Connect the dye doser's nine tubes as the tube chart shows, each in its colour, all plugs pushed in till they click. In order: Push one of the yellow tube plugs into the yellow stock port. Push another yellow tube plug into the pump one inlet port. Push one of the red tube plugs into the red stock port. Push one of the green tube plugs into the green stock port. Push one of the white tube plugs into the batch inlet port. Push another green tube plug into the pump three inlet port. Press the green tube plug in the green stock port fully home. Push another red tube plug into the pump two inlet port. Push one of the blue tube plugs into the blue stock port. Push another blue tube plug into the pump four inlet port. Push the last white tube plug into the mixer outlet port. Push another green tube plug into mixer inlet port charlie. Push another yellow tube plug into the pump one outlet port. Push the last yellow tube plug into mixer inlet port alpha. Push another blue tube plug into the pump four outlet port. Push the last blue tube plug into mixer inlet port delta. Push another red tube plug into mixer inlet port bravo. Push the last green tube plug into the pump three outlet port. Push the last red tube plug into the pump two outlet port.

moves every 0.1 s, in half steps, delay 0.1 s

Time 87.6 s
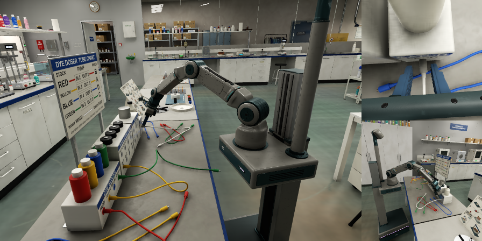C521 R433636593455589498496500600031e519539546

R579498410493440495500
R586502401493434493500
R584504401493432493500
R584506401493432493500e524474499
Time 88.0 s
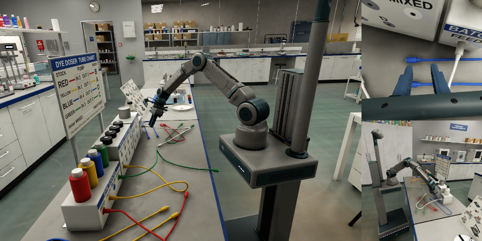C521 R448635577461590479461505592031e529530548

R584506401493432491500
R584504401493432491500
R582502401493432491500
R584502403495432489500
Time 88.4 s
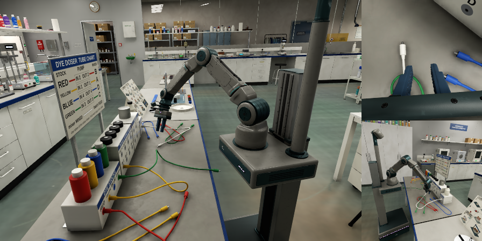C521 R464636557480590461424511564031e533525547

R584500401497432490500
R584498401499432490500
R584496401499434488500
R584496403501434488500
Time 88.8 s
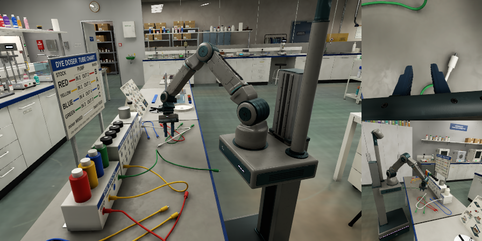C521 R481636537506589455404517522031e534519542

R584494401501432488500
R584490403501432490500
R584490403503434490500
R581494405505434491500
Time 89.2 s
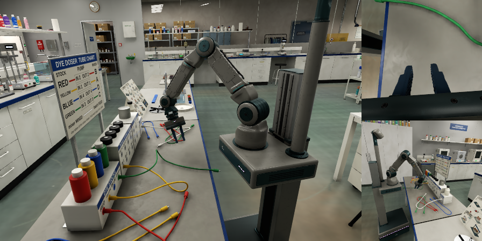C521 R498635517531588465406524477031e532512531

R581500405505434491500
R579506406505434493500
R579512408507436493500
R579516408509436495500
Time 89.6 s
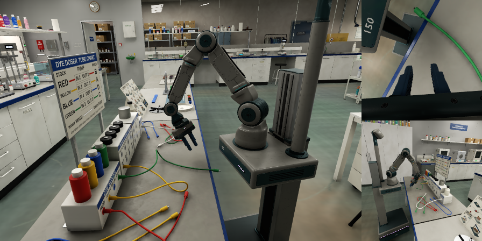C521 R514635497548587487428530438031e529507517

R575524410509438495500
R574528412507438495500
R565530421506446497500
R551530439504460498500
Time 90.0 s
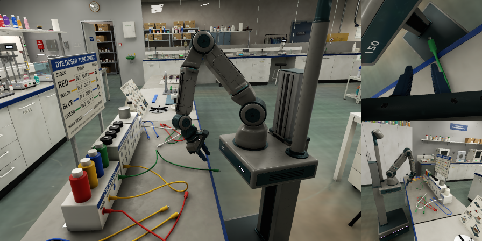C521 R530639479551585514463537415031e520508500

R533524461502478500500
R516512484
R502502496500498500500
hold
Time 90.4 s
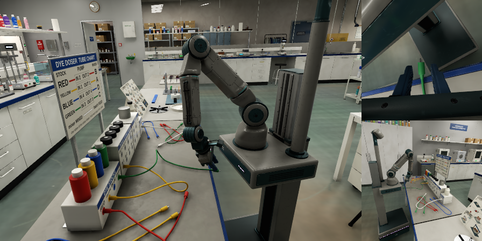C521 R537644470547584526480539410031e515512487

hold
R501510506494500499493
R502520514486498500500
R504530521480496500500
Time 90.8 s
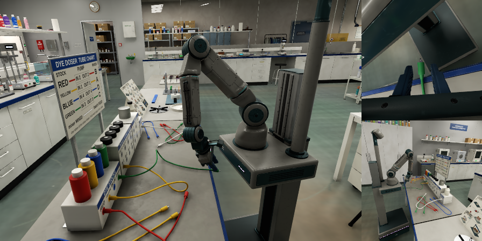C521 R537644470547584525481538410024e514513488

R504534519480496500500
R502534514486498500500
R501530510
R501518506
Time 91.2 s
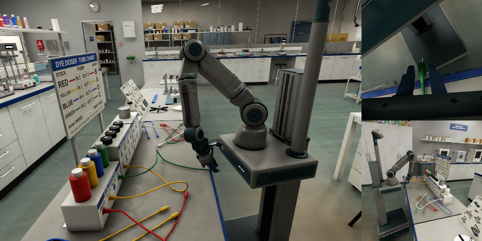C521 R538651474547587516483526405024e511517495

hold
hold
R500498500500498500476
hold
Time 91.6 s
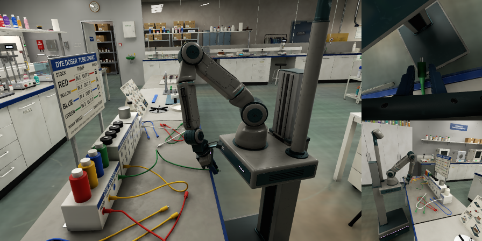C521 R538653475547587515482526405024e509519494

R500500500500500500500
hold
hold
hold
R496478498500506500500
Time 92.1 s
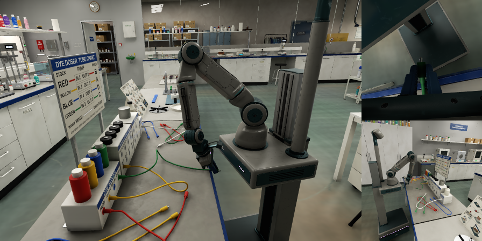C521 R538653475547587515483526405014e509518494

R489450495500514500500
R477416491498532502500
R467394486496550502500
R460382481494564501500
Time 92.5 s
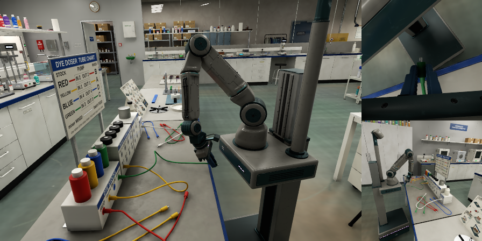C521 R535641473547588508468525409014e517511500

R458380479492568501500
R454380479494568501500
R452380478494568503500
R450380476494568503500
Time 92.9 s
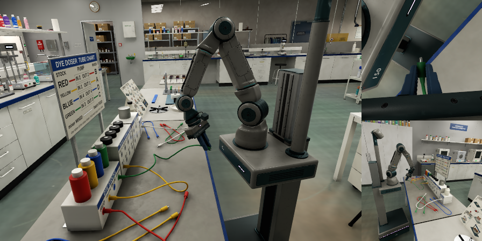C521 R526617469543589483430521432014e544496505

R446382478496568504500
R438388483496568504500
R431398488495564506500
R430424498496554504500
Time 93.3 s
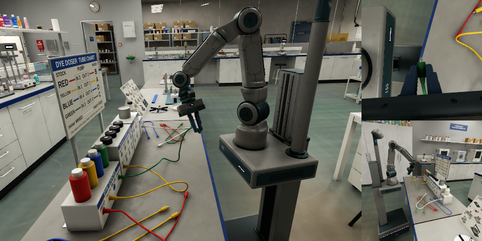C521 R514594466527589463406516471014e566488491

R433454506498546504500
R431494518498542504500
R432524529500544504500
R423550538500552504500
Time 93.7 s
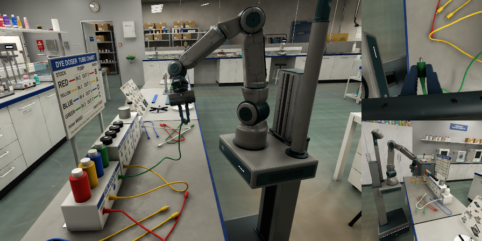C521 R501587468512589456401514502014e569487489

R412566546501562506500
R406576552503566508500
R407578554503568508500
R409578554503568506500
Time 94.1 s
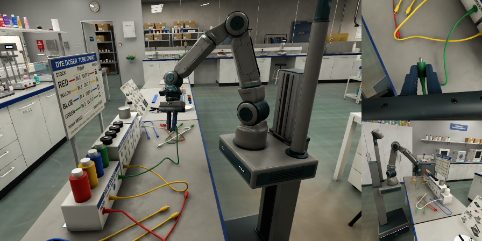C521 R483601477490589456410511543014e558490502

R409578554503568506500
R410580552505568507500
R410580552505568507500
R412582552506568505500
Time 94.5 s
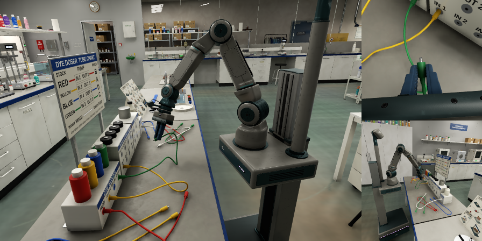C521 R465617488468589468439507579014e544497511

R412582552507568505500
R412584550507568505500
R414580547507564505500
R425562536506548503500
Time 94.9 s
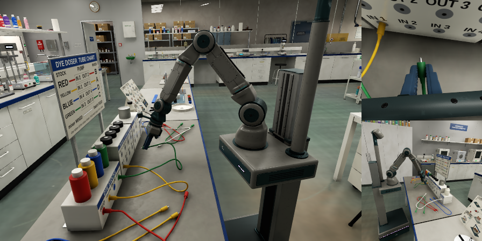C521 R448634499456589490482503598014e525507509

R441540521504528502500
R465518510
R487506505502504500500
R498498502
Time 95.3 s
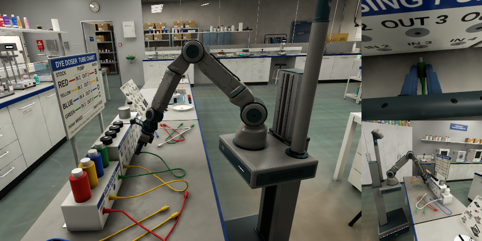C521 R437642503455589500500500600014e513515501

hold
hold
hold
hold
